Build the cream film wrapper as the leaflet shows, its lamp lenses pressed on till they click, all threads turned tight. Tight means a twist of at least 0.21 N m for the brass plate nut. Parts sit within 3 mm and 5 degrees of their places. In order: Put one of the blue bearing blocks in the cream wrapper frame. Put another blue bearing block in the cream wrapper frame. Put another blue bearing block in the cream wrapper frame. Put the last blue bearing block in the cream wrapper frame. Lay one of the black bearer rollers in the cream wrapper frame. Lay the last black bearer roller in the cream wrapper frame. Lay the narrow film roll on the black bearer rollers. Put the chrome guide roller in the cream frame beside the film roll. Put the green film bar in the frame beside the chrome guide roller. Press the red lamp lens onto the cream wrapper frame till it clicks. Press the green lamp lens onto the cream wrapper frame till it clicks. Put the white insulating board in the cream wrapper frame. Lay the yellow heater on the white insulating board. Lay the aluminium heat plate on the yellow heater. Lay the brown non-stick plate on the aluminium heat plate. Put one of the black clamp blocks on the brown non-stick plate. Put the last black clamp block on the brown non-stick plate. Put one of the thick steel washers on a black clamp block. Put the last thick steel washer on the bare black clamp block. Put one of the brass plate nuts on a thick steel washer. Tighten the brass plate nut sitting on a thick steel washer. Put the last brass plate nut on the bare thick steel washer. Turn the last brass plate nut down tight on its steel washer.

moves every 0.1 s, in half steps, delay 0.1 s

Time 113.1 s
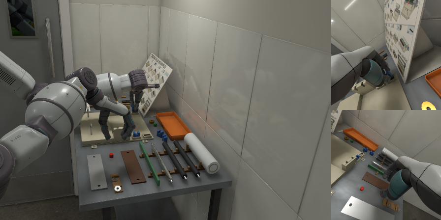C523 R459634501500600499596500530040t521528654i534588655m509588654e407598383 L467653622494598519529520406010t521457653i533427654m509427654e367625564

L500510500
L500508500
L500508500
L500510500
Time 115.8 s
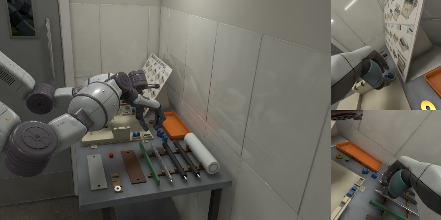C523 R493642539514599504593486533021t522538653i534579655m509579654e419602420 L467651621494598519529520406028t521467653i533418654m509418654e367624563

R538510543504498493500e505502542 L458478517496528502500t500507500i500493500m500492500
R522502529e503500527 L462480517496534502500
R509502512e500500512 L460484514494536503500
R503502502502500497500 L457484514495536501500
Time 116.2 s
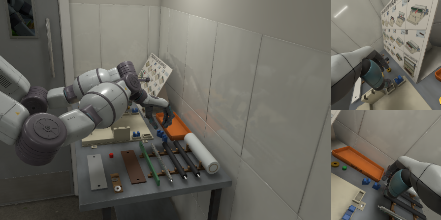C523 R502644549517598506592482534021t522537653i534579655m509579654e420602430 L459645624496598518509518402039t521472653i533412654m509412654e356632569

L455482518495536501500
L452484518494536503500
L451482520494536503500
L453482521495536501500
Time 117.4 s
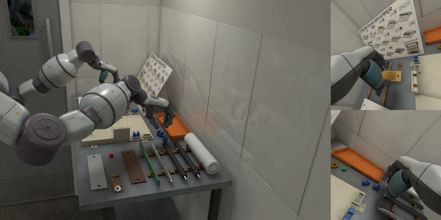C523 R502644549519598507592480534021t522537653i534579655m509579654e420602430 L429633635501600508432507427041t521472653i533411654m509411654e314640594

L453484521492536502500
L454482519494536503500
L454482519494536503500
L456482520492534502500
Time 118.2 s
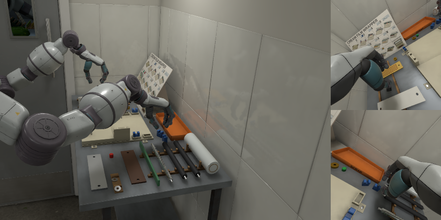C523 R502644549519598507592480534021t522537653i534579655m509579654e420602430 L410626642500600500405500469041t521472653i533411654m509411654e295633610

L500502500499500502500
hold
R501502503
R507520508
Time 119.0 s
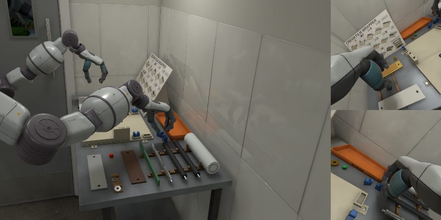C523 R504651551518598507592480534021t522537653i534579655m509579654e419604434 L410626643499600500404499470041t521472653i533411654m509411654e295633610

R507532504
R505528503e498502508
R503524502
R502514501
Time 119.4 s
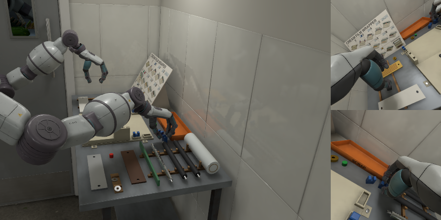C523 R506659553518598507592480535021t522537653i534579655m509579654e418605437 L410626642500600500405499470041t521472653i533411654m509411654e295632610

hold
hold
Ri500498500m500499500
Rt500503501i500494500m500495500
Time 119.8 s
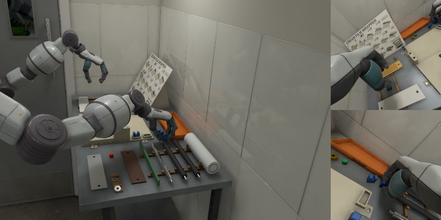C523 R506660553519598508592480535021t522537653i534579655m509579654e417606437 L410626642500600500405499470041t521472653i533411654m509411654e295632610

hold
Rt500504500i500494500m500495500
Rt500506500i500494500m500495500
Rt500502500i500498500m500499500
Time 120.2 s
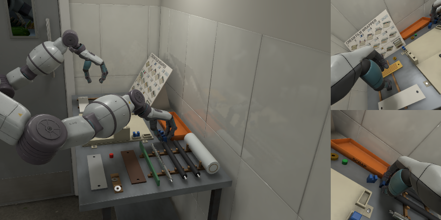C523 R506660553519598508592480535014t522540654i534573655m509574655e417606437 L410626643500600500405499470041t521472653i533411654m509411654e295632610

Rt500508497i499497498m500498498
Rt501515495i498494497m500495497
Rt502519493i498491496m499493496
Rt502518494
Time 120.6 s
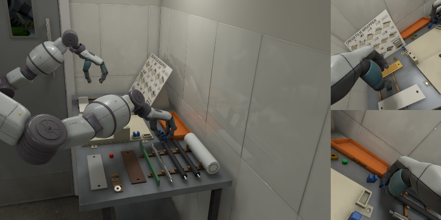C523 R506660553519598507592480535011t521541653i534572655m509573654e417606437 L410626642500600500405499470041t521472653i533411654m509411654e295632610

Rm499493497
Rt502517495
hold
R500494500
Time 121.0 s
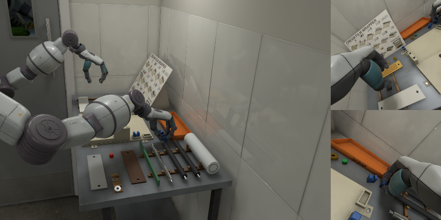C523 R506660553519598507592480535010t521542653i533572654m508573653e417606437 L410626642500600500405499470041t521472653i533411654m509411654e295632610

R499468502
R495446501498498499500
R486454504498488499500
R479480504499476502500
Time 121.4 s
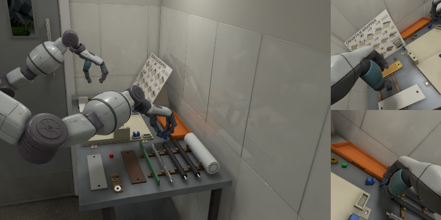C523 R506654553519598507591479535010t521542653i533572654m508572653e418604436 L410626643500600500405500470041t521472653i533411654m509411654e295632610

R485494503499468502500
R490496501502464501500e516476465
R490498501502462501500
R490498501502462501500
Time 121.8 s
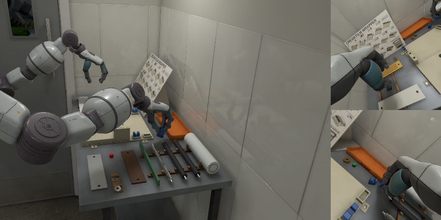C523 R502651554517598510582480554010t521542653i533572654m508572653e421601430 L410626642500600500405500470041t521472653i533411654m509411654e295632610

R489498503502464501500
R489498503501464503500
R487498502501462503500
R487498502502462501500
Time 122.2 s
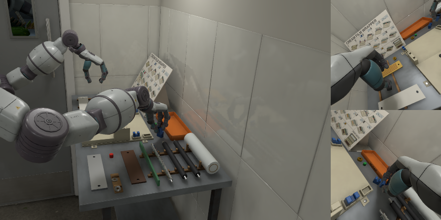C523 R500651555513598515564480574010t521542653i533572654m508572653e424595425 L410626642500600500405500470041t521472653i533411654m509411654e295633610

R487500502502464501500
R486500504501464503500
R486498504501464503500e511478509
R486498504501462503500
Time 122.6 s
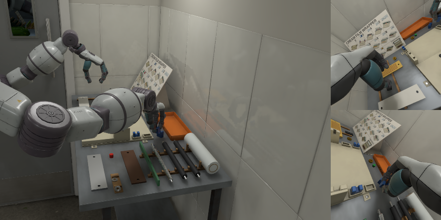C523 R496651555509598518541480589010t521542653i533572654m508572653e426589424 L410626642500600500405499470041t521472653i533411654m509411654e295633610

R488498505502462501500
R488500505502464501500
R489500503499464502500
R491498504499464502500
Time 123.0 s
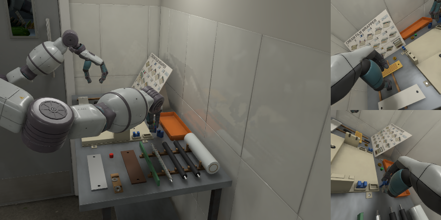C523 R493651556503598520515480597010t521542653i533572654m508572653e427589428 L410626642499600500405499470041t521472653i533411654m509411654e295632610

R490500506499464502500
R491502504499464502500
R491500504500464500500
R491502504500466500500
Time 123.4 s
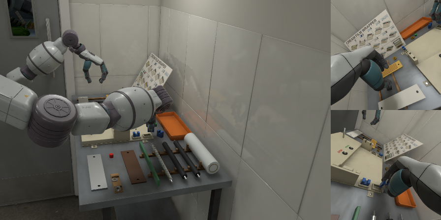C523 R491650557497598520488480597010t521542653i533572654m508572653e427589437 L410626642499600500405499470041t521472653i533411654m509411654e295632610

R486510504499476502500e505490535
R481516505
R487514502
R496504500500498500500
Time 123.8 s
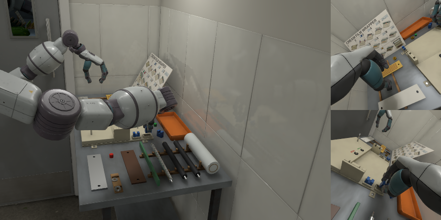C523 R487652558494598520472479594010t521542653i533572654m508572653e428589443 L410626643499600500405499470041t521472653i533411654m509411654e295632610

hold
hold
hold
hold
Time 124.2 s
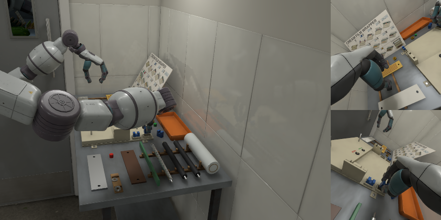C523 R487653558493598520471479593010t521542653i533572654m508572653e427589443 L410626642500600500405499470041t521472653i533411654m509411654e295632610

R500500500499502502500
R500502500499504502500
R500506500
R500510500
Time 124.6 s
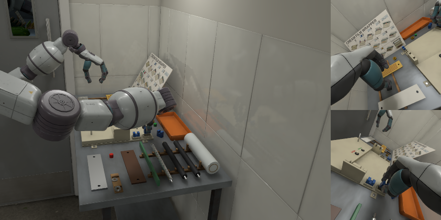C523 R487653558493598519472480594010t521542653i533572654m508572653e427589443 L410626642500600500405499470041t521472653i533411654m509411654e295632610

R500510500
R500508500m500494498
R500508500
R500508500
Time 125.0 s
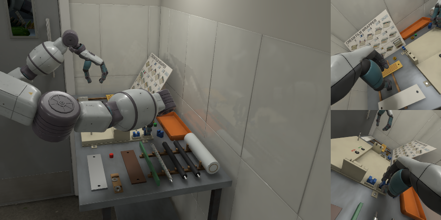C523 R487655558493598519473480594010t521542653i533572654m509573653e427590444 L410626643500600500405499470041t521472653i533411654m509411654e295633610

R500510500
R500512500
R500514500
R500518500
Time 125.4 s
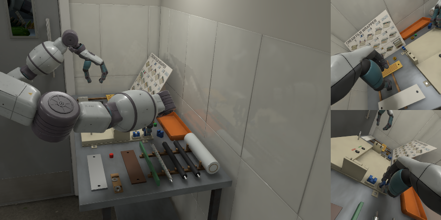C523 R487656557493598519472479594010t521542653i533571654m509572653e427590444 L410625642500600500404500470041t521472653i533411654m509411654e295632610

R499518502
hold
R502502501
R501502503t502519494m500496499
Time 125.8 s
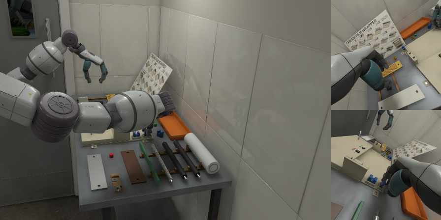C523 R487656557493598520472479594010t521541653i533571654m509571653e426591444 L410626642500600500404500470041t521472653i533411654m509411654e295632610

hold
hold
hold
hold
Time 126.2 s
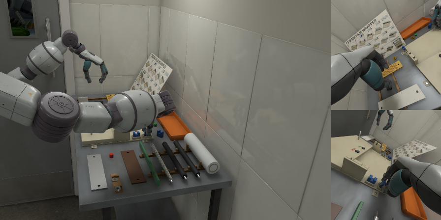C523 R487656557493598519472480594010t521541653i533571654m509572653e427591444 L410626642500600500405500470041t521472653i533411654m509411654e295633610

R499498502
R499492502
R499488502 L500502500
R500484500
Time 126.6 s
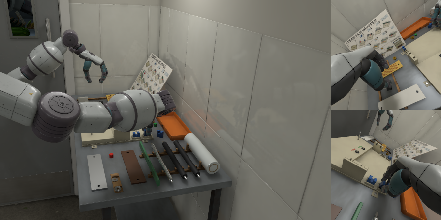C523 R487655558493598519472480594010t521542653i533572654m509573654e427591444 L410626643500600500405499470041t521472653i533411654m509411654e295633610

R500490500
L500500500
hold
hold
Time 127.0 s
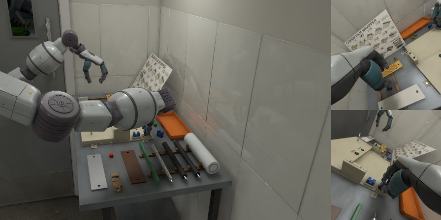C523 R487653558493598519472480594010t521542653i533572654m509573654e427590444 L410626642500600500405500470041t521472653i533411654m509411654e294633610

R500500500501502498500
R498502496503504488500
R496504495506504478500
R496506495507502483500
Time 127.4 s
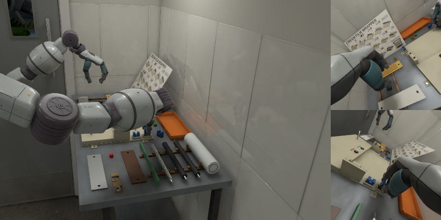C523 R487654558499598520473480594010t521542653i533572654m509573654e427591441 L410626643500600500405499470041t521472653i533411654m509411654e295633610

R498510499
R502512501
R501510503
R500510500
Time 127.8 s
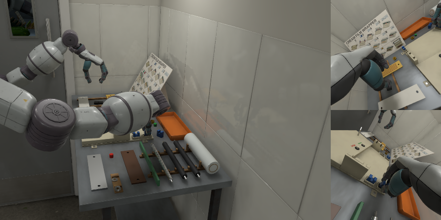C523 R487656558504597523472479594010t521542653i533572654m509573654e425593436 L410626642500600500405500470041t521472653i533411654m509411654e295633610

R499512497
R498516499
R500518500
R500518500
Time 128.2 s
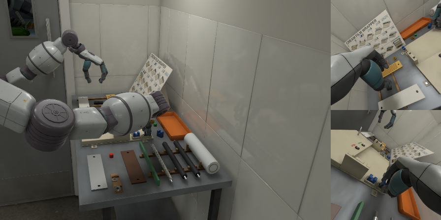C523 R487656557505597524472479594010t521542653i533572654m509573654e425594437 L409626642500600500405500470041t521472653i533411654m509411654e294632610

hold
R502502501
hold
Rt503518494m499493497
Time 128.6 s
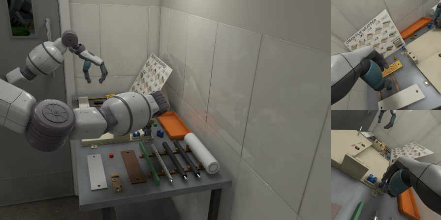C523 R487656557504597523472479594010t521542653i534572654m509573654e425594437 L410626642499600500405499470041t521472653i533411654m509411654e294633610

hold
hold
R500504500
R498502499
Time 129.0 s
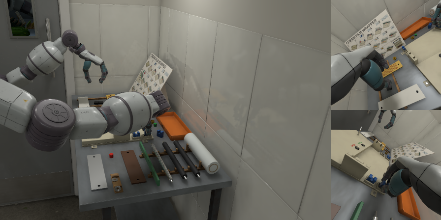C523 R487656558504597523472479594010t521542653i534572654m509573654e425594437 L410626642500600500405500470041t521472653i533411654m509411654e295633610

R498496499
R500490500
R500484500
R500488500
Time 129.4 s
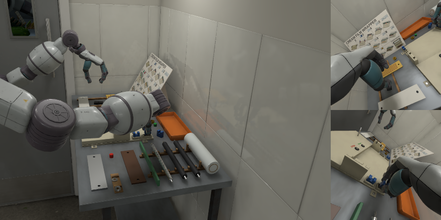C523 R487654557504597523472479594010t521542653i534572654m509573654e425593436 L410626643500600500405499470041t521472653i533411654m509411654e295633610

hold
R500500500 L500502500
hold
hold
R500500500498500503500
